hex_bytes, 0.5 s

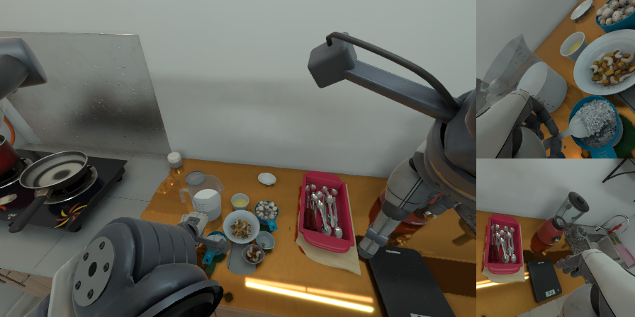R 186 204 131, 0 100 0, 80 0 60, 96, tips 15 -12 123, 21 106 124, 4 106 125, -13 107 122, -28 104 102. L -126 604 319, -12 99 5, -14 3 -99, 0, tips 17 -36 106, 19 -54 108, 7 -45 64, -10 -42 57, -21 -41 52. Camera 650, 0 64 77, 100 0 0

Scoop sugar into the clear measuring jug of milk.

8008008008008008000008008008008008008008008008008008008008008008008038017A37E2BD27E6FFF81180380D800800800800800800800800800800800800
